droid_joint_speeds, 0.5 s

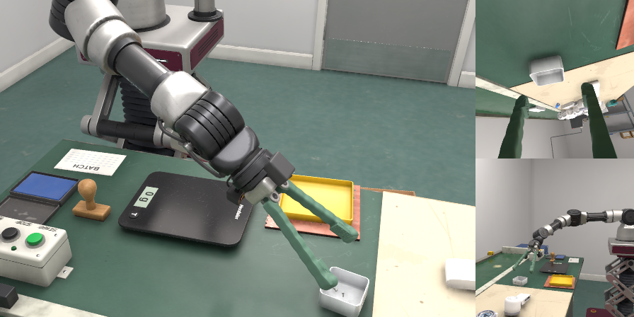R joints -11 89 68 57 -50 24 -35, 630 590 75, 13 77 -62, -99 17 0, 88. Torso joints 183. Camera 1175 599 588, -80 -23 -55, -28 96 0

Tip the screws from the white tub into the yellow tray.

[-0.12, 0.14, 0.07, -0.26, 0.03, 0.05, -0.16, 0.08, 0.000]
